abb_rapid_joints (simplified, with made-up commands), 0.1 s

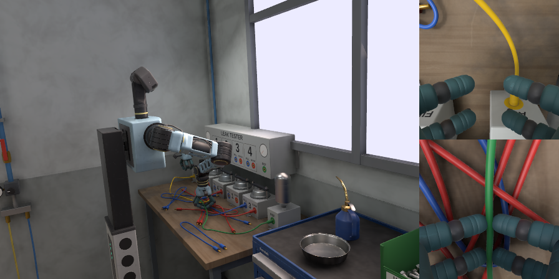R joints 71 11 -114 94 67 -66 -73, 344 8 6, 0 -1 -100, -97 25 0, 3, tips 19 -9 110, 19 10 110, -19 10 111, -19 -10 111. L joints 53 76 -71 86 83 -73 -81, 442 479 102, 0 0 -100, 0 100 0, 23, tips 19 19 109, 19 -20 109, -19 -20 109, -19 20 109. Torso joints 826. Base. Camera -317 -1503 674, 42 89 -17, 89 -44 -7
T_ROB_R: MoveAbsJ [71.1,11.3,-113.9,94.3,67.3,-65.9,-73.3], v10, fine, tool0;
T_ROB_R: g_MoveTo 2.6;
T_ROB_R: Set_thumb [18.6,-8.7,110.1];
T_ROB_R: Set_index [18.6,10.2,110.2];
T_ROB_R: Set_middle [-18.6,9.7,110.7];
T_ROB_R: Set_ring [-18.6,-9.6,110.8];
T_ROB_L: MoveAbsJ [53.2,76.1,-70.6,85.6,82.8,-72.6,-81.2], v10, fine, tool0;
T_ROB_L: g_MoveTo 23.0;
T_ROB_L: Set_thumb [18.7,19.4,109.3];
T_ROB_L: Set_index [18.6,-19.8,109.1];
T_ROB_L: Set_middle [-18.6,-20.0,108.9];
T_ROB_L: Set_ring [-18.6,19.9,109.1];
Set_torso [825.5];
Set_base [0.0,0.0,0.0];

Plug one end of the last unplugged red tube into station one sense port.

T_ROB_R: MoveAbsJ [72.0,12.0,-113.4,96.0,67.8,-66.7,-72.9], v80, fine, tool0;
T_ROB_R: g_MoveTo 0.0;
T_ROB_R: Set_thumb [18.6,-2.4,105.8];
T_ROB_R: Set_index [18.6,0.5,103.6];
T_ROB_R: Set_middle [-18.6,0.0,103.4];
T_ROB_R: Set_ring [-18.6,0.4,103.5];
T_ROB_L: g_MoveTo 22.9;
T_ROB_L: Set_thumb [18.7,19.4,109.4];
T_ROB_L: Set_index [18.6,-19.8,109.2];
T_ROB_L: Set_middle [-18.6,-20.3,108.9];
T_ROB_L: Set_ring [-18.6,20.4,108.9];
Set_base [0.1,0.0,0.0];
